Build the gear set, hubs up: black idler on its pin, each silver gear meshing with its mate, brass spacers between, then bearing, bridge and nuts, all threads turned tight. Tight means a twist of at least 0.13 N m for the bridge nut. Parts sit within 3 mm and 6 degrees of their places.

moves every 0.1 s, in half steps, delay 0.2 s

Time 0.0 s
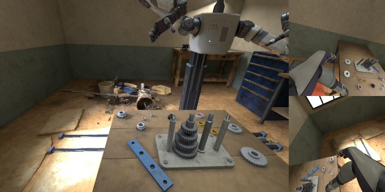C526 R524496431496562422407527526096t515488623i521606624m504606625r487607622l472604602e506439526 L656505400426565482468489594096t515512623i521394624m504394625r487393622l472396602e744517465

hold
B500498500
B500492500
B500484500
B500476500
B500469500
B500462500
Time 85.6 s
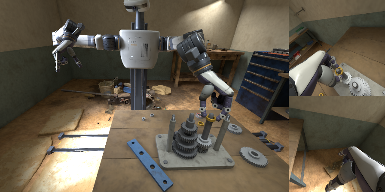C526 R410538409529594481447500415072t515488623i515606624m507544575r490540566l478539560e353512499 L557554332491598482411500545014t515474624i515435625m507456570r490460562l479461556e567503431

L501546502494500500500
L501554502492500500500
L501556502492500502500
L501550502492500502500e513518502
L501536502494500502500e509510502
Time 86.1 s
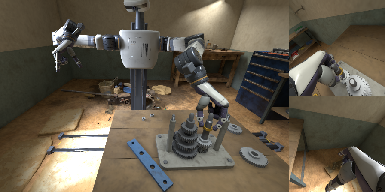C526 R410538409529594481447500415072t515488623i515606624m507544575r490540566l478539560e353512499 L557564332491597477411502545014t515475624i515435625m507456570r490460562l479461556e570508432

L500522500497502503500
L500510500
L500504500498500501500
hold
hold
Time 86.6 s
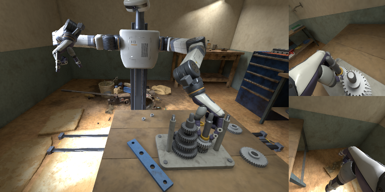C526 R410538409529594481447500415072t515488623i515606624m507544575r490540566l478539560e353512499 L557572332489596473411502546014t515475624i515435625m507456570r490460562l479461556e572511432

hold
Lt501498500i500502500
Lt501500500i500500501
Lt500502500i500498500
Lt499504500i500497500
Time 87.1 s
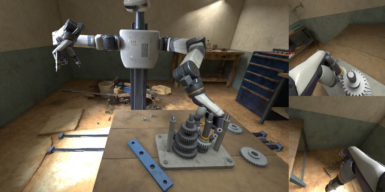C526 R410538409529594481447500415072t515488623i515606624m507544575r490540566l478539560e353512500 L557572332489596473411503545015t515475625i515434626m507456570r490460562l479461556e572511432

Li500497499
Lt500501500i500497500m500500501r500500501l500500501
Lm500500502r500500502l500500502
Lt500499500
L500496500m500500502r500500502l500500502
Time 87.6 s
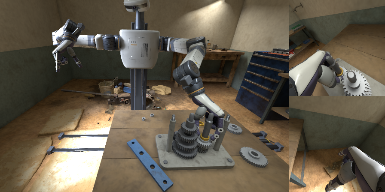C526 R410538409529594481447500415072t515488623i515606624m507544575r490540566l478539560e353512500 L557572332489596473411503545020t515478625i515430626m507456570r490460563l478461557e572511432

L500486500m500500502r500500502
L500472500
L500458500m500500502
L500444500
L500434500m499500501
L500428500
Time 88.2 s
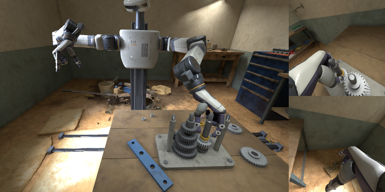C526 R410538409529594481447500415072t515488623i515606624m507544575r490540566l478539560e353512500 L557567332489596473411503545020t515478625i515430626m507457574r490460566l478461559e573509432

L500428500e497458505
L500436500
L500450500
L500468500
L500486500
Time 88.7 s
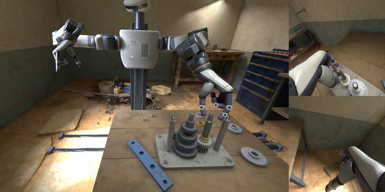C526 R410538409529594481447500415072t515488623i515606624m507544575r490540566l478539560e353512499 L557550332489596473411503545020t515478625i516430626m506457574r490460566l478461559e573500433

hold
L500500500
hold
L502498501t500504500i499495500
L515490510t500516500i499483500
L533482522500502500500t500520500i500479500
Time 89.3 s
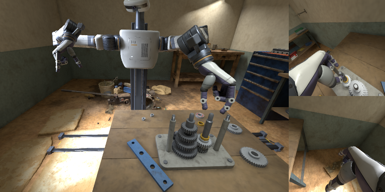C526 R410538409529594481447500415072t515488623i515606624m507544575r490540566l478539560e353512499 L557546332489596473411503545020t515478625i516429626m506457574r490460566l478461559e573498434

L554482534500508500500
L569492544501512502500
L580520552501512502500
L582546551501510502500e592508550
L579564550502508499500
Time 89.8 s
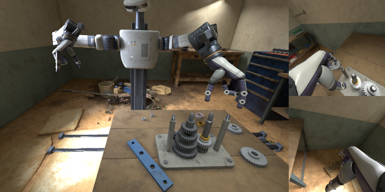C526 R410538409530594481447500415072t515488623i515606624m507544575r490540566l478539560e353512500 L568543340488596473413503550051t515498625i515408626m506457574r490460566l478461559e587496439

L579564550502506499500
L577566550500508500500
L580566552501508502500
L580566552501510502500
L577564550500510500500e552522558
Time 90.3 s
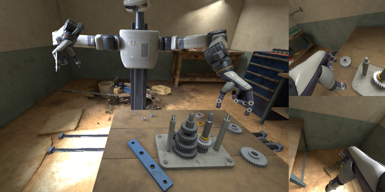C526 R410538409529594481447500415072t515488623i515606624m507544575r490540566l478539560e353512500 L591561354485596475418502557051t515498625i515408626m506457574r490460566l478461559e611502456

L572564546500508500500
L564560540500506500500
L544552529500506500500
L526542517
L510524505
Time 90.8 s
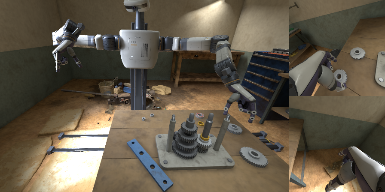C526 R410538409529594481447500415072t515488623i515606624m507544575r490540566l478539560e353512499 L608576365483596476422502562051t515498625i515408626m506457574r490460566l478461559e622508469

hold
hold
L500500500
hold
L500510500
L498524501
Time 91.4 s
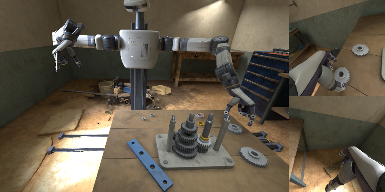C526 R410538409529594481447500415072t515488623i515606624m507544575r490540566l478539560e353512499 L609579366483596476422502563051t515498625i515408626m506457574r490460566l478461559e622510469

L498536501
L498538501
L500536500
L500534500e495506491
L500524500
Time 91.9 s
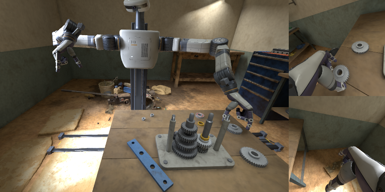C526 R410538409529594481447500415072t515488623i515606624m507544575r490540566l478539560e353512499 L608586366483596476422502563051t515498625i515408626m506457574r490460566l478461559e622513468

L500512500
hold
hold
Lt500496500i500503500
hold
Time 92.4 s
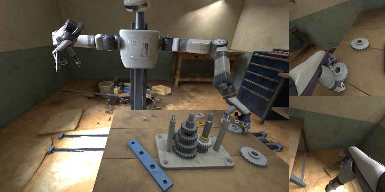C526 R410538409529594481447500415072t515488623i515606624m507544575r490540566l478539560e353512500 L609590366483596476422502563051t515498625i515408626m506457574r490460566l478461559e621513467

Li500503500
L500502500500500500500t500496500i500503500
Lt500496500i500503500
Li500503500
Lt499496500i499503500
Lt499496500i499503500
Lt499496500i500499500
Lt499496500
Lt499496500
Lt499500500i500499500
Lt500495500i500505500m500500499r500500499l501500500
Lt500487499i500512499m501500497r500500497l501500498
Lt501480498i502519498
Lt501481498i502518498m500500497r500500497l501500497
Lt501477497i502520497m500500497r500500497
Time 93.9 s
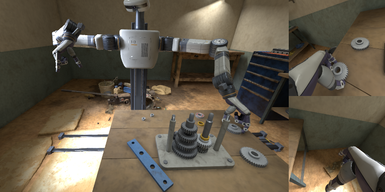C526 R410538409529594481447500415072t515488623i515606624m507544575r490540566l478539560e353512500 L608590366483596476422501563038t516490624i515417625m506457572r490460563l479461558e621513467

Lm500500497r500500497l501500498
L502494499m500500497r500500497l500500498
L502484499m500500497l500500498
L499466498m500500497r500499497l500500498
L495446497
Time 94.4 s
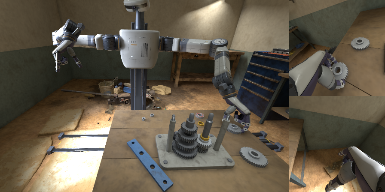C526 R410538409529594482447500415072t515488623i515606624m507544575r490540566l478539560e353512500 L609590366483596477422501563037t515489624i516417625m506456567r490460559l479461554e621513467

L482428489m500500497l500499498
L464420475
L446416464m500499498r499499499e477466469
L438416460e467460459
L436416460m500499499r500499499l500499499
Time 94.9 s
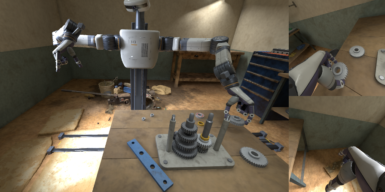C526 R410538409529594481447500415072t515488623i515606624m507544575r490540566l478539560e353512499 L602573362483596476422502563037t515489624i516417625m506456563r490459557l479460552e620507465

L436416460
L436418460
L436420458t503478497r499498499
L431426456e442464452
L426434453
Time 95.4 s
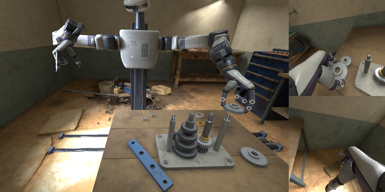C526 R410538409529594481447500415072t515488623i515606624m507544575r490540566l478539560e353512499 L588554353483596476422502563038t515489624i516417625m506455562r490458556l478459551e612501457

L418446449
L415464445
L415482444
L418494447
L436510460e427508463
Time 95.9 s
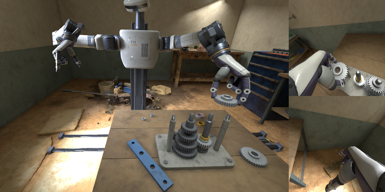C526 R410538409529594481447500415072t515488623i515606624m507544575r490540566l478539560e353512499 L568541340483596477422502563038t516489624i516417625m506455562r490457555l478459551e595495444

L464522477e456510477
L487524491e483510490
L498514499
hold
hold
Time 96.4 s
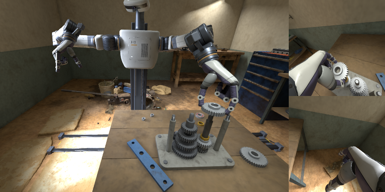C526 R410538409529594481447500415072t515488623i515606624m507544575r490540566l478539560e353512499 L556545332483596477422502563038t516489624i516417625m506455562r490457555l478459551e579497436

hold
hold
L502514499
L502530499
L501540502
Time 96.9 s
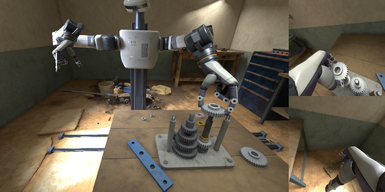C526 R410538409529594481447500415072t515488623i515606624m507544575r490540566l478539560e353512499 L556546332483596476422502563038t516489624i516417625m506455562r490457555l478459551e579498436

L501536502
L501532502
L500528500
L499536502498500499500
L500550500496500495500
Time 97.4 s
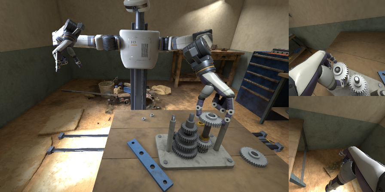C526 R410538409529594481447500415072t515488623i515606624m507544575r490540566l478539560e353512499 L556554332483596476422502563038t516489624i516417625m506455562r490457555l478459551e580502435

L500554500e497520497
L500552500e495520497
L501540502e497516497
L501526502
L500512500
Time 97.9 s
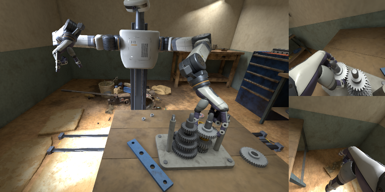C526 R410538409529594481447500415072t515488623i515606624m507544575r490540566l478539560e353512499 L556567332485596475422504563038t516489624i516417625m506455562r490457555l478459551e580507435

hold
hold
hold
L500500500t501483498i500515499
Lt500494500i500505500
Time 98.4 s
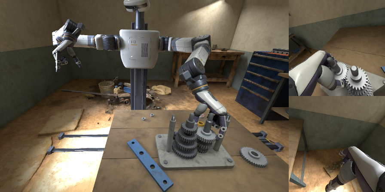C526 R410538409529594481447500415072t515488623i515606624m507544575r490540566l478539560e353512500 L556570332485596475422505563038t516489624i516417625m506455562r490457555l478459551e579509434

Lt500501500i500499500
Lt500503500i501497500
Lt500504500i501496500
hold
L500498500i500499500m500500502r500501501l500501501
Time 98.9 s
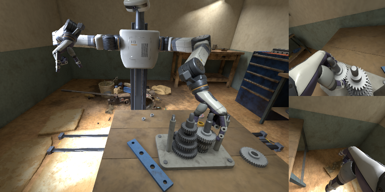C526 R410538409529594481447500415072t515488623i515606624m507544575r490540566l478539560e353512500 L556570332485596475422505563043t516492624i516414625m506455562r490457555l478459551e579509434

L500488500m500501506r500501502
L500476500t499500500m500502507r500502506l500501504
L500460500m500501507r500501504
L500446500m500500506r500501506l501501506
L500434500r500501505
L500430500r500501504l501501504e500460506
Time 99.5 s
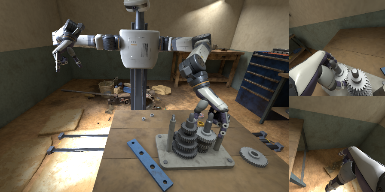C526 R410538409529594481447500415072t515488623i515606624m507544575r490540566l478539560e353512500 L556565332485596475422505563045t515494624i516412625m506457570r490459560l478460554e580507435

L500428500
L501430504r500500501
L509440524502502499500
L522456548
L533482572504504499500
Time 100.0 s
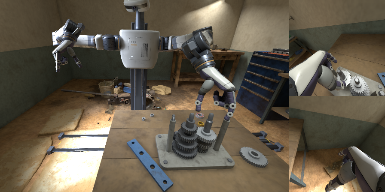C526 R410538409529594481447500415072t515488623i515606624m507544575r490540566l478539560e353512499 L556546333485596475422505563045t515494624i516412625m506457574r490460566l479461559e582497437

L537512585506504498500e581484549
L535542586508504500500
L531562578506504500500
L529576571506504500500
L528582567
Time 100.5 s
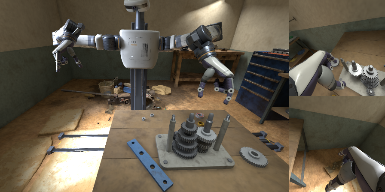C526 R410538409529594481447500415072t515488623i515606624m507544575r490540566l478539560e353512500 L565547352485597479424503565045t515494624i516412625m506457574r490460566l479461559e601494449

L527582563506502498500e543524533
L526580559506502498500e536524529
L522580554506504498500e531524527
L520574546e525528522
L513558532502502501500e517524514
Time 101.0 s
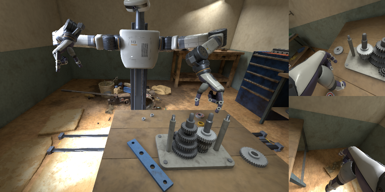C526 R410538409529594481447500415072t515488623i515606624m507544575r490540566l478539560e353512500 L571566367486597483426501567045t515494624i516412625m506457574r490460566l479461559e610500455

L507544517e508518506
L502524506
hold
hold
hold
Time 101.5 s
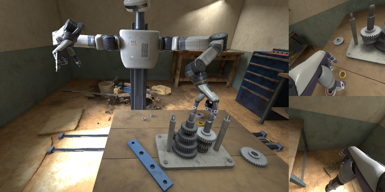C526 R410538409529594481447500415072t515488623i515606624m507544575r490540566l478539560e353512499 L574580374485598485427500568045t515494624i516412625m506457574r490460566l479461559e614505459

L500516500t500495500i500507500
L500532500t500489500i500513500
L502542499t500489500i500512500
L501538498t500491500i500505500
L500534500t500498500i500502500
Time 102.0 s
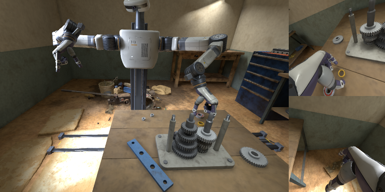C526 R410538409529594481447500415072t515488623i515606624m507544575r490540566l478539560e353512499 L574585374485598485427500568030t515485625i516424625m506457574r490460566l479461559e614508458

L500530500t500498500i499501500
L501520502i500504500
L500508500t501489498i501513498m500500498r500500498l500499498
Lt500499500i500499500m500500501r501500500l500499500
Lt500501500i500496500m500500501r500500501l500500501
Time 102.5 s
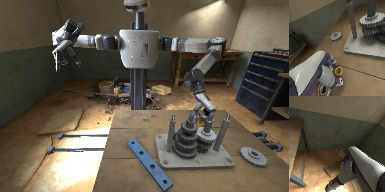C526 R410538409529594481447500415072t515488623i515606624m507544575r490540566l478539560e353512499 L574591374485598485427500568021t515479624i516430625m506457573r490460565l479461559e613511457

Li499494501
Lt499497500i499504500
Li499504500
Li500505500
Lt500496500i500505500
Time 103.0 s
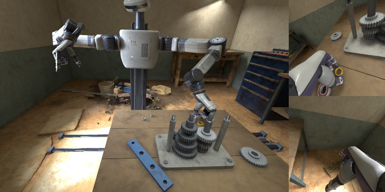C526 R410538409529594481447500415072t515488623i515606624m507544575r490540566l478539560e353512499 L574591374485598485427500568019t515477624i515429625m506457574r490460566l478461560e613511457

Li500505500
Lt500497500i500506500
Lt500499500i500503499
Lt500498500i501504499m500500498r500500498l501500498
Lt500496499i501505499m500500497r500500497l501500497
Lm500500497r500500497
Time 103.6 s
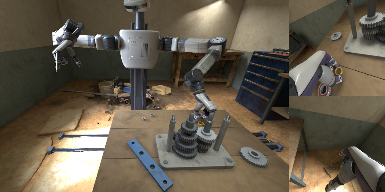C526 R410538409529594481447500415072t515488623i515606624m507544575r490540566l478539560e353512499 L574590374486598484427500568014t515474624i515433626m506457574r490460566l478461560e613511457

L500496500m500500497r500499498l500499498e497492497
L500484500r500499498
L499464496500498500500
L498444492500494500500
L489432476500490500500
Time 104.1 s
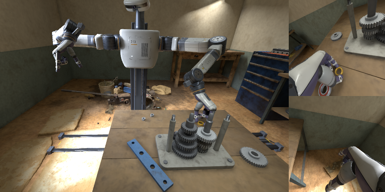C526 R410538409529594482447500415072t515488623i515606624m507544575r490540566l478539560e353511500 L574589374485598485427500568014t515474624i515434626m507456570r490459562l479460556e613509457

L479426450500488500500e463468467
L471426429499486498500e444466452
L467422422499486498500e435468448
L464420421500484500500e429474448
L467424422500484500500e423478450
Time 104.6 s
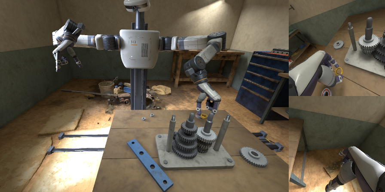C526 R410538409529594481447500415072t515488623i515606624m507544575r490540566l478539560e353512499 L571573365487598484421500562014t515474624i515434626m507456570r490459562l479460556e607503452

L467426422500484500500e415480450
L466424420500484500500
L467426422500484500500
L471432427499486498500
L477454442498488499500
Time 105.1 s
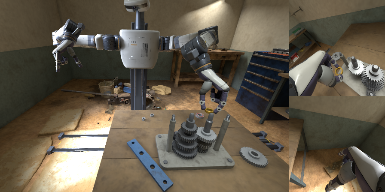C526 R410538409529594481447500415072t515488623i515606624m507544575r490540566l478539560e353512499 L562553345489598482413499550014t515474624i515434626m507456569r490459562l479460556e586497439

L487488462498492499500
L496510478
L502512491500498500500
hold
hold
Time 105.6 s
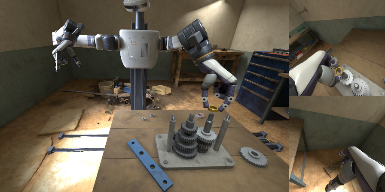C526 R410538409529594481447500415072t515488623i515606624m507544575r490540566l478539560e353512499 L556545332491598482410500543014t515474624i515434626m507456569r490459562l479460556e565499432

hold
L500512500498500499500
L498528501
L498538501
L500536500
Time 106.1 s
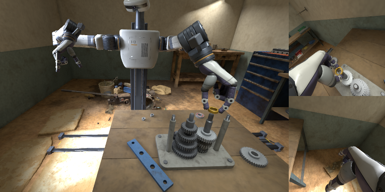C526 R410538409529594481447500415072t515488623i515606624m507544575r490540566l478539560e353512500 L557546332491598481409500542014t515474624i515434626m507456569r490459562l479460556e565500431

L500532500
L500526500
L500528500t501496499
L500532500498500501500
L500538500e504512501
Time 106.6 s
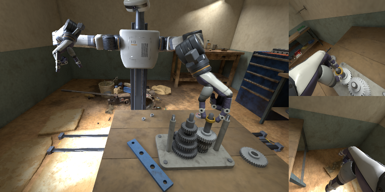C526 R410538409529594481447500415072t515488623i515606624m507544575r490540566l478539560e353512500 L557555332492598481409501542014t515474624i515434626m507456569r490459562l479460556e566504431

L501538502497500503500e511510501
L501532502e509510502
L501522502496500501500
L500512500498500501500
hold
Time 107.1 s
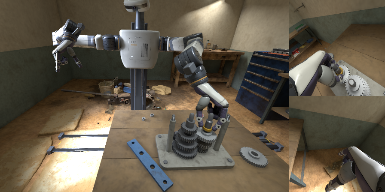C526 R410538409529594481447500415072t515488623i515606624m507544575r490540566l478539560e353512499 L557564332490597479409500542014t516474624i515434626m507456569r490459562l479460556e568507431

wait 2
Lt500498500i500502500
Lt500499500i500500501
Lt500502500i500498500
Lt500504500i500496499
hold
Lt500501500i500496500m500500501r500500501l500500501
